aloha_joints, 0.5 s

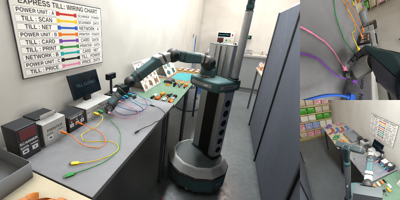R joints 2 73 51 12 -39, 848 -43 824, 21 -39 -90, 88 47 1, 16, tips 15 25 125, 15 68 126, 6 44 74. Torso joints 637. Base. Camera 1170 1052 1343, -46 -81 -36, -88 48 5
[0.043, 1.275, 0.887, 0.202, -0.681, 0.16, 0.015, 0.025, 0.125, 0.015, 0.068, 0.126, 0.006, 0.044, 0.074, 0.637, 0.000, 0.000, 0.000]

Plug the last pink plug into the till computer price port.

[0.044, 1.309, 0.849, 0.207, -0.684, 0.15, 0.013, 0.027, 0.125, 0.015, 0.069, 0.126, 0.006, 0.044, 0.074, 0.637, 0.000, 0.000, 0.000]
